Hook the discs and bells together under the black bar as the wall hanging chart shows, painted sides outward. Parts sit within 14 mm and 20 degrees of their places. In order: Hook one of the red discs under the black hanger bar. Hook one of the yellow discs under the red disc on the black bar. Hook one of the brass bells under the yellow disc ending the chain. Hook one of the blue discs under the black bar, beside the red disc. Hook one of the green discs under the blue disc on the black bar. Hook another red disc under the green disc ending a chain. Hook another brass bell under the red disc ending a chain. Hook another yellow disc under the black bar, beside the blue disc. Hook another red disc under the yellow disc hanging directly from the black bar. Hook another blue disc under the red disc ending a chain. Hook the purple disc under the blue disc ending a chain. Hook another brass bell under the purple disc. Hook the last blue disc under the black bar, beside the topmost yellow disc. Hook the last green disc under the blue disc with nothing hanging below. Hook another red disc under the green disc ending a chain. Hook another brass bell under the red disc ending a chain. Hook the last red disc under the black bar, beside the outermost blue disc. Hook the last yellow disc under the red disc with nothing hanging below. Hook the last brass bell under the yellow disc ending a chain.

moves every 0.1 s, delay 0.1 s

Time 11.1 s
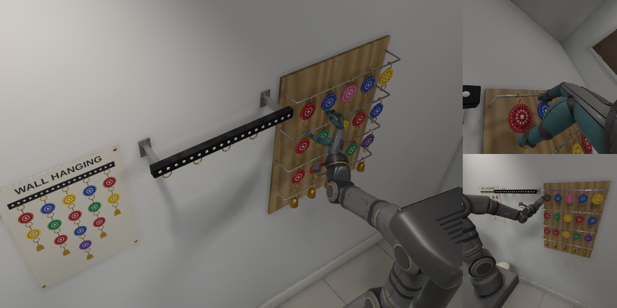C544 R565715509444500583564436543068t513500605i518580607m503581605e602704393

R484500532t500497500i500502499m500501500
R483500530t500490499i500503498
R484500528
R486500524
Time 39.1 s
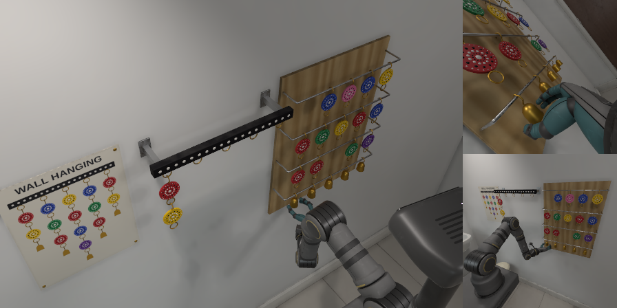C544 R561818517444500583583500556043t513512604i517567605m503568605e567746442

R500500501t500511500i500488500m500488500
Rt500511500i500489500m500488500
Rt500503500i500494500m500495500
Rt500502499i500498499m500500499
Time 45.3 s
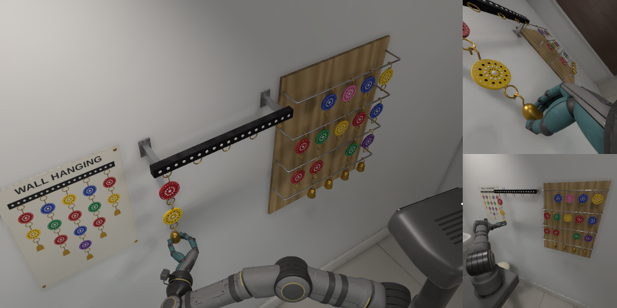C544 R465777449445500583583500555025t513520605i518556605m503558605e541751401

R506499494t500498500i500502500m500503500
R512498489t500497500i500503500m500503500
R523494486t500495500i500507500m500505500
R534489489t500490500i500511500m500510500
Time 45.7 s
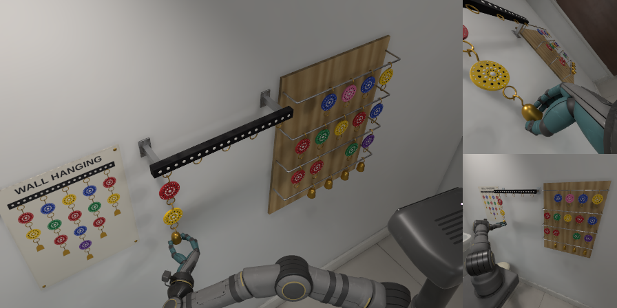C544 R467777446444500583583500556031t513517605i518559606m503561606e543747401

R544482504t500486500i500515500m500514500
R551476520t500483500i500517500m500517500
R554472531i500513500
R555471536
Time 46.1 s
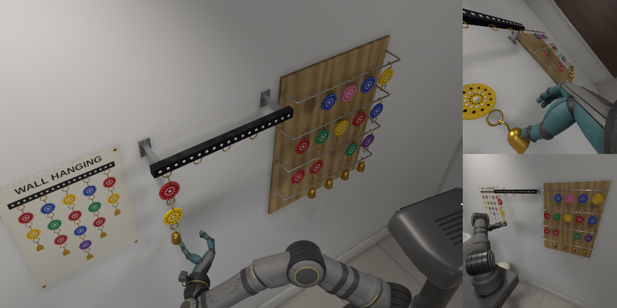C544 R481771448444500583583500556063t513501605i518577606m503577606e553730406

R555471537500501499500
R555470537501501498500
R556470537502501496500
R556470537504501494500
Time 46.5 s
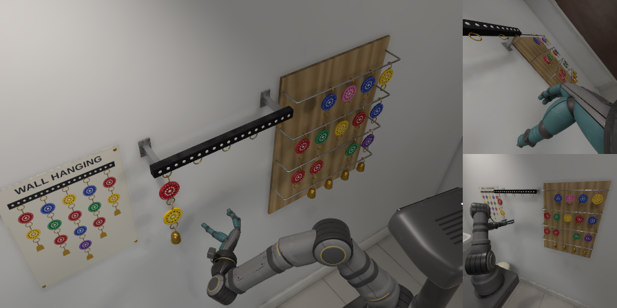C544 R496763458444500583583499556072t513497605i518582606m503581606e564719408

R556471536505501492500
R555471536506501491500
R554471536506501490500
R554471536506501490500
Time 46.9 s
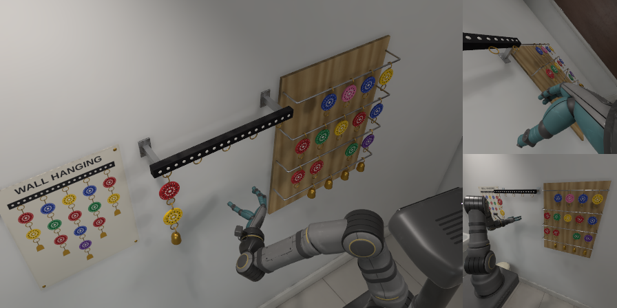C544 R517752472444500583582487556072t513497605i518582606m503581606e583708404

R555471536507500489500
R555471536507500489500
R555471536508500488500
R554471536508501488500
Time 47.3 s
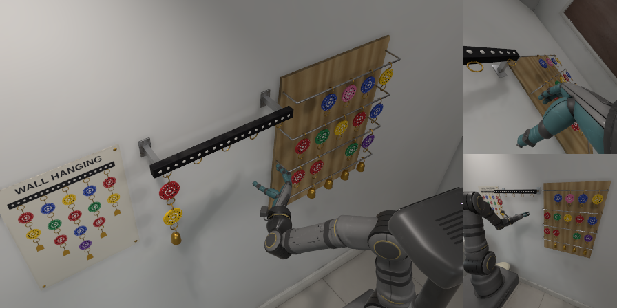C544 R532743483444500583580475554072t513497605i518582606m503581606e593705400

R554471535508501488500
R554471535508500488500
R554472535507500488500
R555472536507500489500
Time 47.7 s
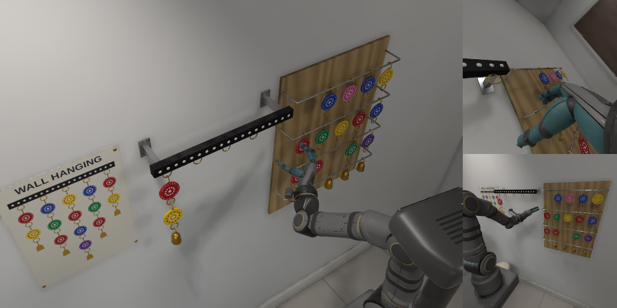C544 R552732496444500583575457550072t513497605i518582606m503581606e603704394

R554472537507500490500
R552471538507500490500
R546473539506500491500
R539476539505500491500
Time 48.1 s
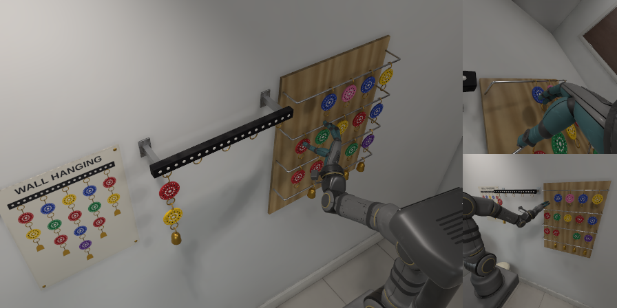C544 R568724507444500583569445547072t513497605i518582606m503581606e605704394

R530481536504500493500
R522485532504500494500
R515489525
R509492518
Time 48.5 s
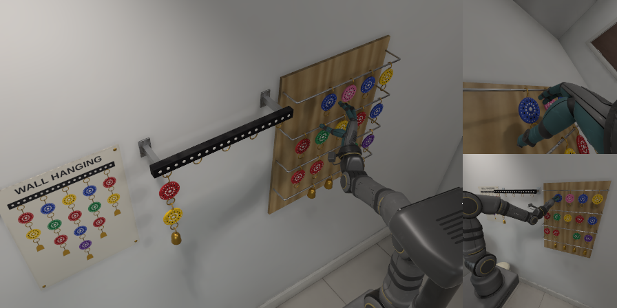C544 R580716521444500583564436544072t513497605i518582606m503581606e602704401

R505495510
hold
hold
hold
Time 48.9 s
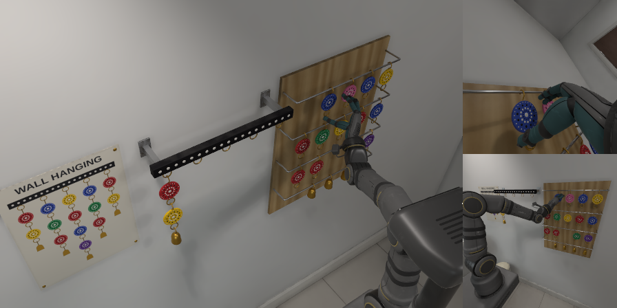C544 R581714524444500583563435543072t513497605i518582606m503581606e602705403

hold
hold
hold
R499501501
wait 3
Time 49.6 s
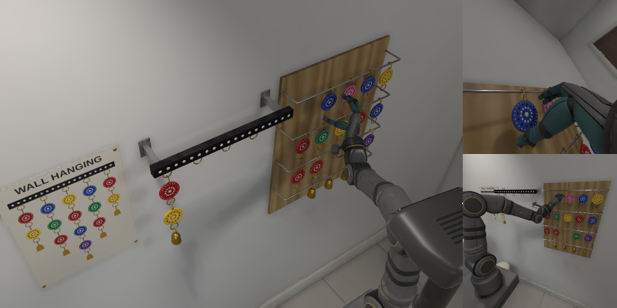C544 R581715524444500583563436543072t513497605i518582606m503581606e602705403

hold
R497499505
R494499510
R489499517
R487500522
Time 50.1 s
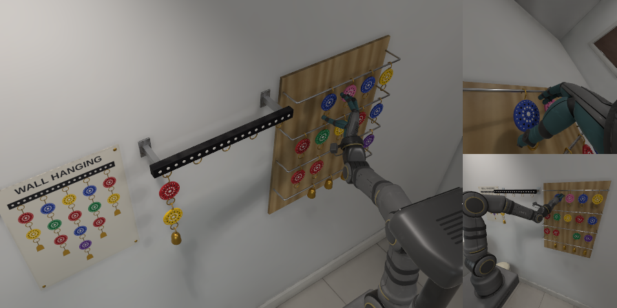C544 R580714526444500583563435543072t513497605i518582606m503581606e601705404

R486499523
R487499521
R490499517
R493500512
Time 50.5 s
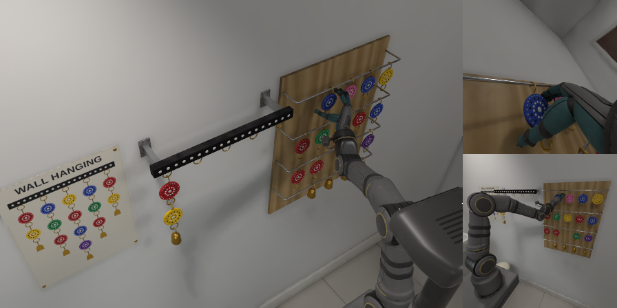C544 R575714533444500583563436543072t513497605i518582606m503581606e597707412

R496500507
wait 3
Rt500501500i500499500m500498500
R500501501t500507500i500493500m500492500
Rt500510500i500490500m500489500
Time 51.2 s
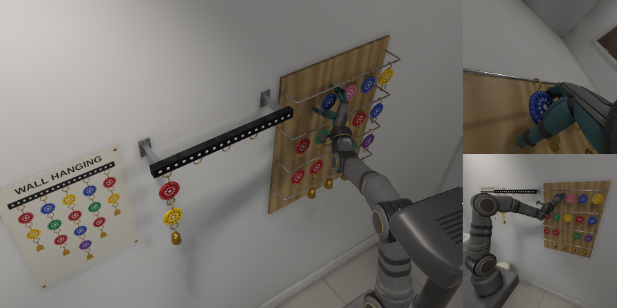C544 R574714535444500583563435543071t513497605i518581606m503580606e597707413

Rt500510500i500490500m500488500
Rt500509499i500490499m500488499
Rt500509500i500490500m500488500
Rt500509500i500489500m500488500
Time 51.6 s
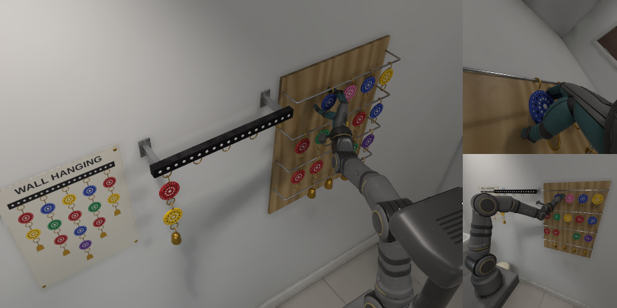C544 R574714535444500583563435543045t513509605i518568605m503566605e597707414

Ri500494500m500489500
Rt500502499i500499499m500502499
hold
hold
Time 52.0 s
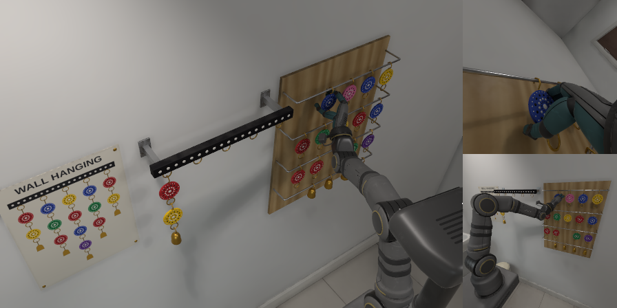C544 R574714535444500583563436543036t513512605i518564605m503556605e597707414

Rt500504500i500496500m500499500
R500499501m500498500
R500496500
R501492499
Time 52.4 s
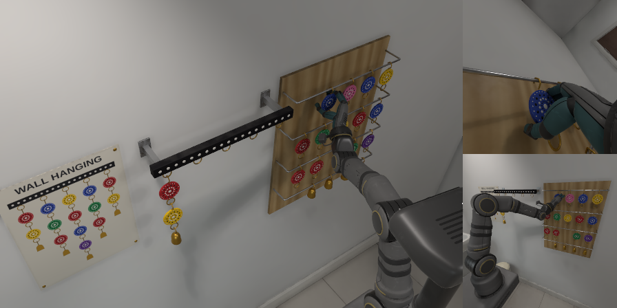C544 R574714535444500583563436543036t512513604i518563605m503560605e597707414

R504491493
R509492487t501504500
R515495478
R519497470
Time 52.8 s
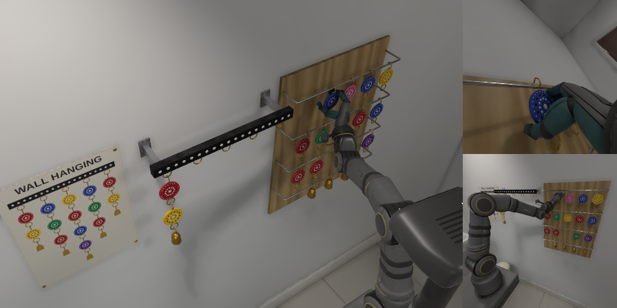C544 R575712532444500583563436543036t513513604i518563605m503559605e598707411

R519500461
R512501455
R490504454
R467505456
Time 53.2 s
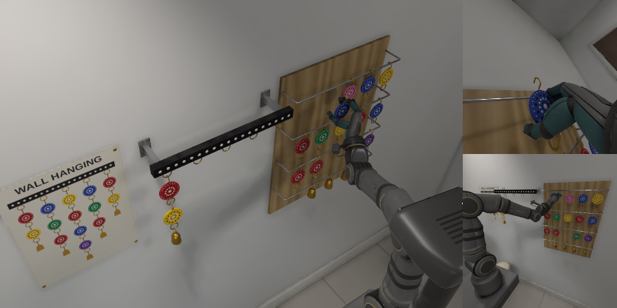C544 R581712519444500583563435543036t513513604i518563605m503559605e603704400

R449507459
R442508460
R440508461
R440508461
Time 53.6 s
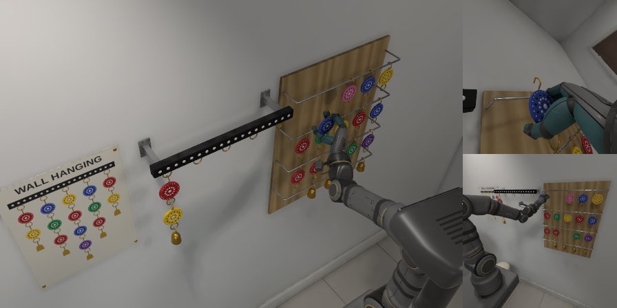C544 R563714503444500583563436543036t513513604i518563605m503559605e607704390

R440508462
R440508462
R440508462
R440507462
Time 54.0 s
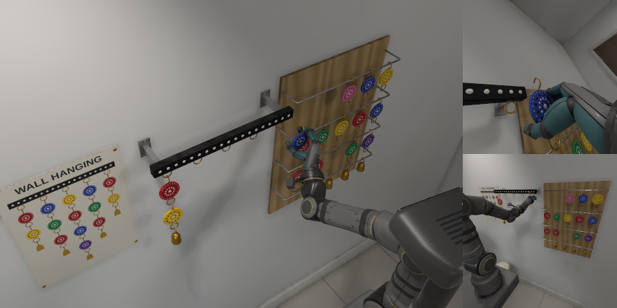C544 R545716491444500583563436543036t513513604i518563605m503559605e605704390

R440507462
R440507462
R440508461
R440508461
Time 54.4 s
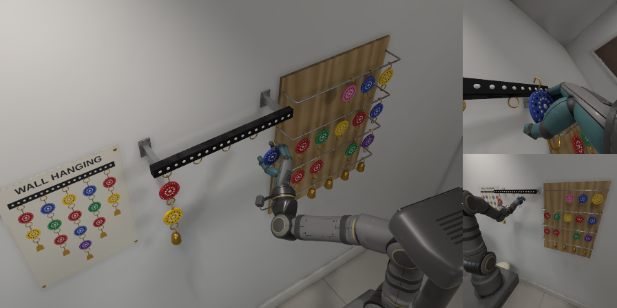C544 R525719478444500583563436543036t513513604i518563605m503559605e599704395

R440508462
R441507463
R443507467
R446506472
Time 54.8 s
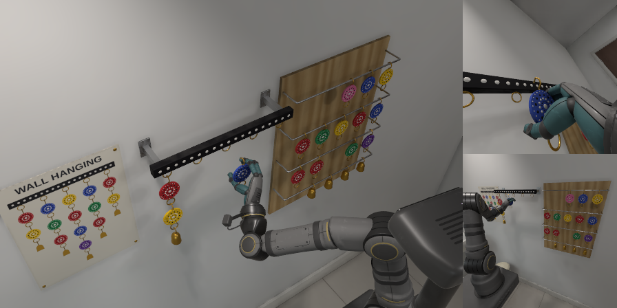C544 R505721465444500583563436543036t513513604i518563605m503559605e588706401

R453505479
R461503485
R471502491
R480501495
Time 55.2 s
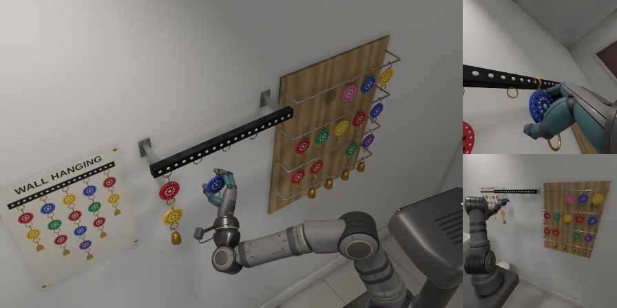C544 R490723457444500583563436543036t513513604i518563605m503559605e574712406

hold
R496500500
hold
hold
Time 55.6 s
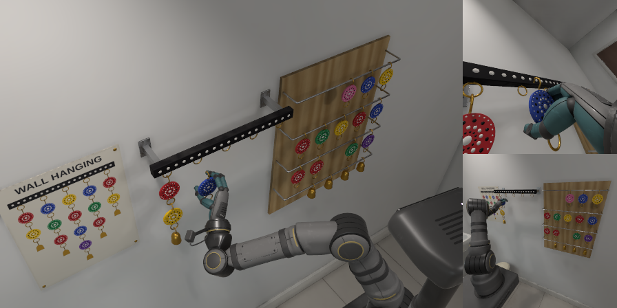C544 R486723456444500583563436543036t513513604i518563605m503559605e570715406

hold
hold
R502499501
hold
R502499501
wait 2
R498499507
R494499513
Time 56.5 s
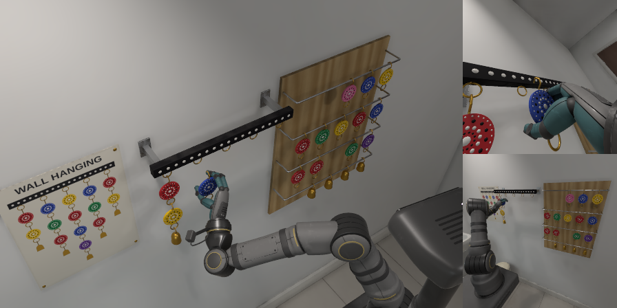C544 R486723456444500583563436543036t513513604i518563605m503559605e570714406

R490499520499500501500
R488499523
R487499522499499501500
R489500520t502504500i499497500
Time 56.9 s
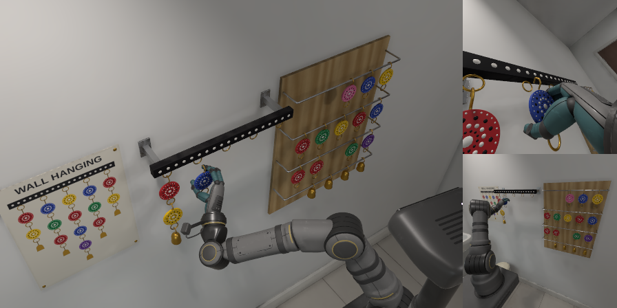C544 R482723463444500583564437544036t513513604i518563605m503559605e567717409

R492502515
R495505512
R497507507
R499508503
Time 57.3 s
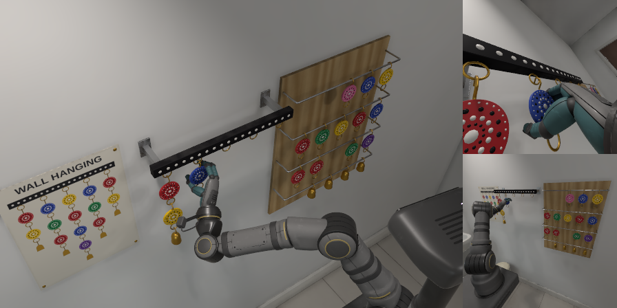C544 R479724467443500582564437544036t514513604i517564605m503559605e565720411

hold
hold
Rt499504500
hold
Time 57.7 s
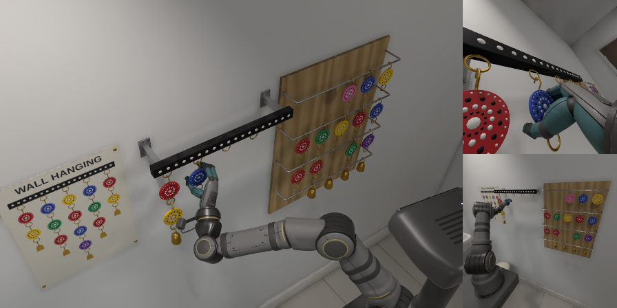C544 R479726467443500582564437544036t514513604i517564605m503559605e564720411

hold
R501500501t500502500i500498500
R501501501t501500500i500499500
Rt501499500i500501500m500501500
Rt501498500i500502500m500502500
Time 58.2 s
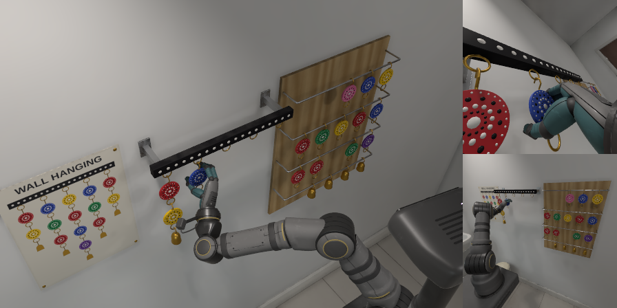C544 R479726467443500582564437544037t513512604i517564605m503559605e564720411

Rt500498500i500503500m500503500
R502500500t500497500i500503500m500504500
R506499495t500491500i500509500m500512500
R511499487t499487500i500514500m500517500
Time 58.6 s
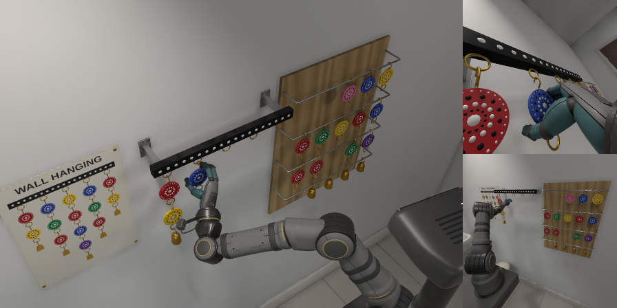C544 R479726467443500582564437544047t514508605i518569605m503565605e565720411

R518498477t499488500i500513500m500516500
R524499471t499493500i500507500m500510500
R535502477m500505500
R544505490
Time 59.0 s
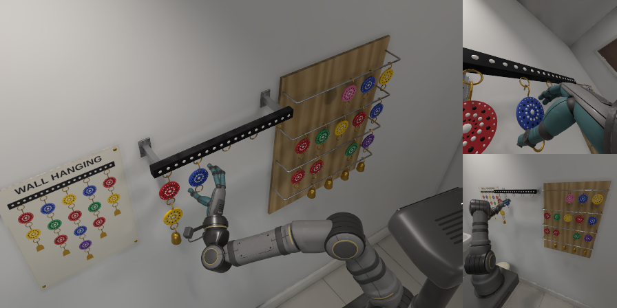C544 R485726459443500582563437544072t513497605i518582605m503580605e568716408

R552509509
R556511525
R559513535
R559514539
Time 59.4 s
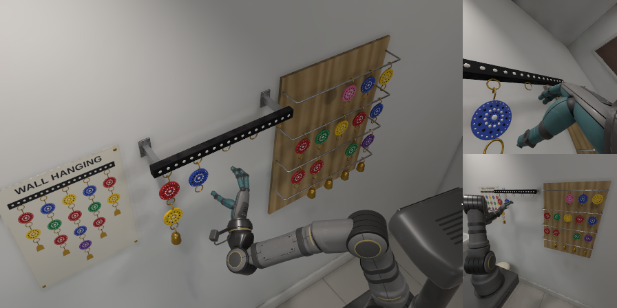C544 R504730464443500582563436544073t513496605i518582605m503582605e582709404

R559514540
R559514539
R559514539
R559515539
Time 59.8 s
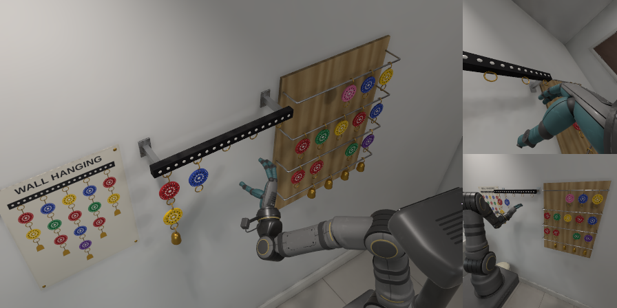C544 R521734475443500582563436544073t513496605i518582605m503582605e589706402

R558514539500501500500
R558514539
R558514538
R559514538
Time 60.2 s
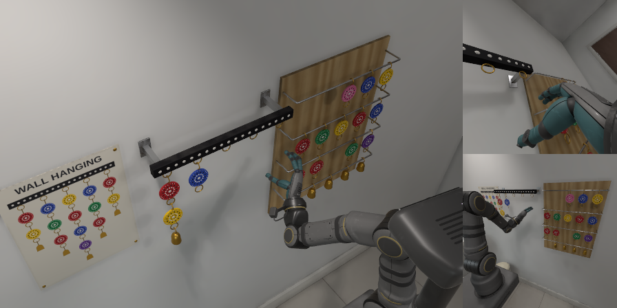C544 R543739490443500582564436544073t513496605i518582605m503582605e595705402

R559514538500501499500
R558515539
R557515539
R556514540
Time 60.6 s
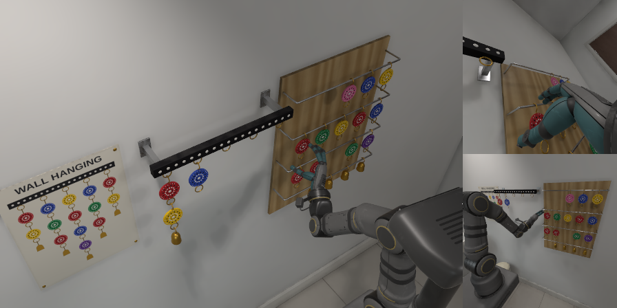C544 R559743501444500583563436543073t513496605i518582605m503582605e597705405

R550513541
R543512541
R533510538
R525508534
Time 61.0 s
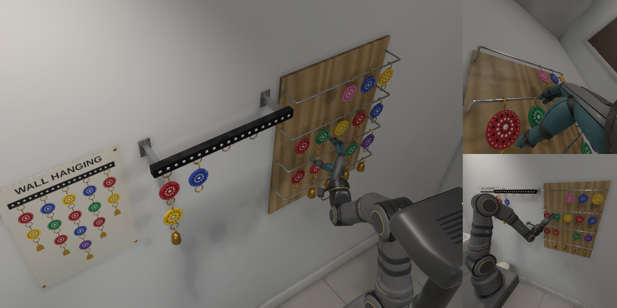C544 R577748517444500583563435543073t513496605i518582605m503582605e596709417

R516505526
R510503518
R505502510
hold
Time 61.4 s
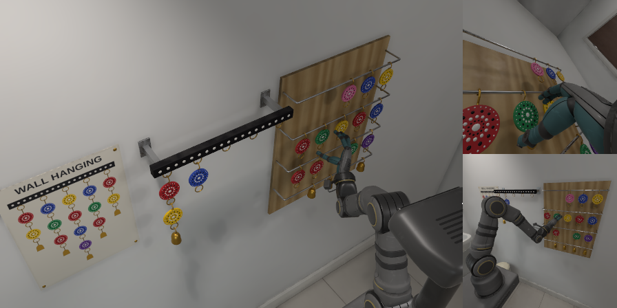C544 R581750523444500583563436543073t513496605i518582605m503582605e596711422

R501500502
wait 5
R499500500
hold
R499500499
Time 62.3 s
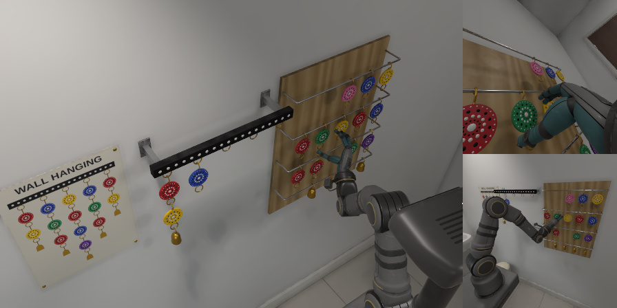C544 R581750524444500583563436543073t513496605i518582605m503582605e596711423

hold
hold
hold
R497500506
R493500511
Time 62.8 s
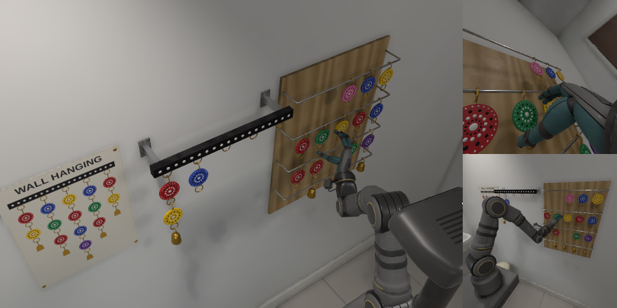C544 R581750524444500583563436543073t513496605i518582605m503582605e596711423

R489500518
R487499521
R486499522
R487499521
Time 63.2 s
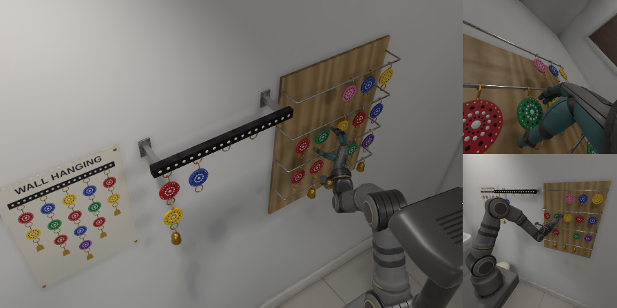C544 R578750528444500583563436543073t513496605i518582605m503582605e595713425

R490499517
R493499512
R496500507
hold
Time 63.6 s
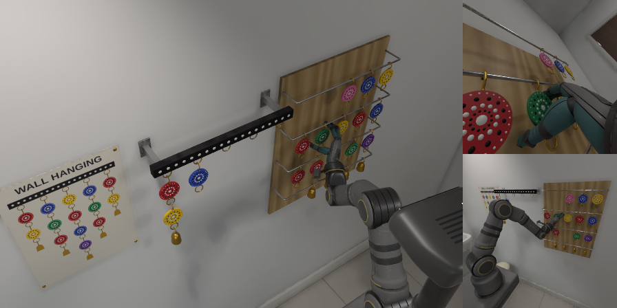C544 R574749535444500583563436543073t513496605i518582605m503582605e593716429

hold
hold
Rt500502500i500498500m500497500
Rt500508500i500492500m500491500
Rt500511500i500489500m500488500
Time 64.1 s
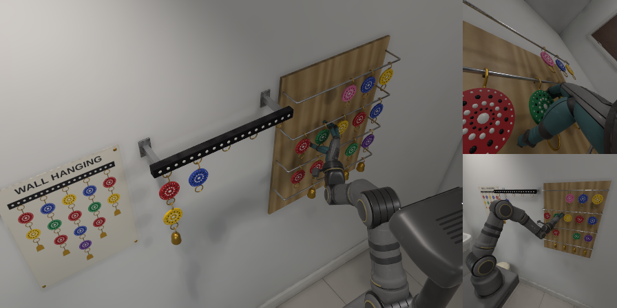C544 R574749535444500583563436543067t513499605i518579605m503579605e593716429

Rt500511500i500489500m500488500
Rt500510500i500489500m500488500
Rt500510500i500489500m500488500
Rt500510500i500488500m500488500
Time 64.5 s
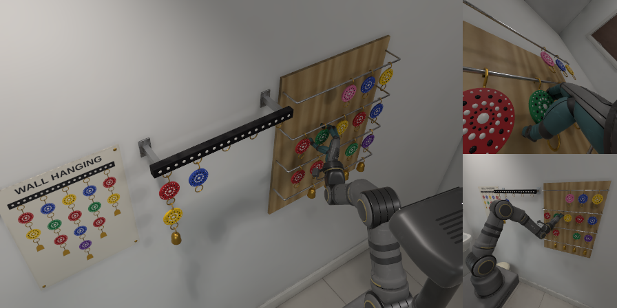C544 R574749535444500583563436543041t513511605i518565606m503563605e593716429

Rt500499500i500499500m500497501
Rt500501500i500499500m500503500
Ri500499499
R500499500t500503499
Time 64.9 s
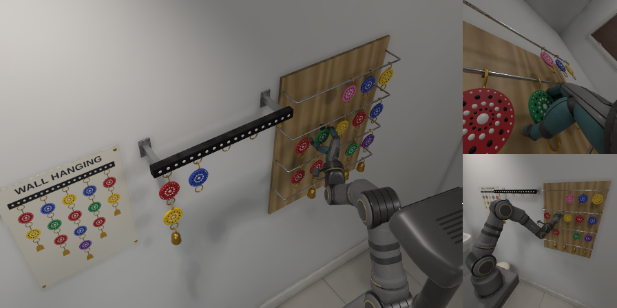C544 R574749535444500583563436543040t513511605i518565606m503561605e593716429

R500495500
R501491498t501505500i500496500m500498500
R505491493
R509492487
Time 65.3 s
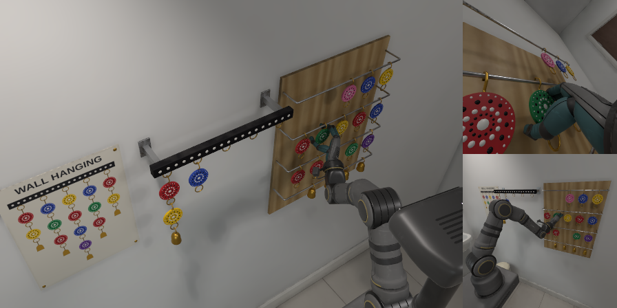C544 R574748535444500583563436543038t513512604i518563605m503562605e593715429

R515496479
R519497471
R518499461
R511500455
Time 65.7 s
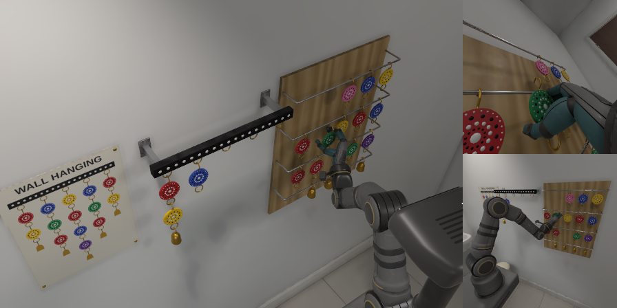C544 R579746526444500583563436543037t513512605i518564605m503560605e596711421

R490501453
R467502455
R450502458
R442502460
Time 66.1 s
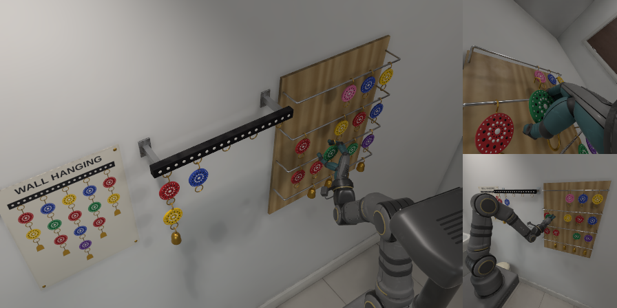C544 R572747510444500583563436543037t513512605i518564605m503560605e597707412

R440502461
R440502461
R440502462
R440503462
